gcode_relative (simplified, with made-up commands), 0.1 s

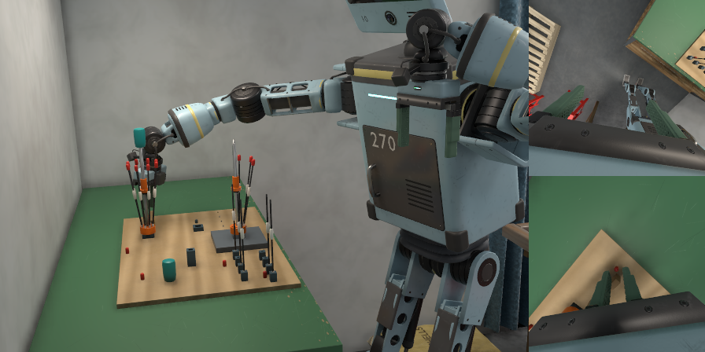R 531 -635 63, 11 -14 -98, -81 -59 0, 21. L 322 333 378, 0 0 -100, 0 -100 0, 110. Base. Camera 1141 1167 625, -48 -84 -25, -86 50 -4

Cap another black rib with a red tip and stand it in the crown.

T1 G91 G1 X0.8 Y-0.3 Z-1.3
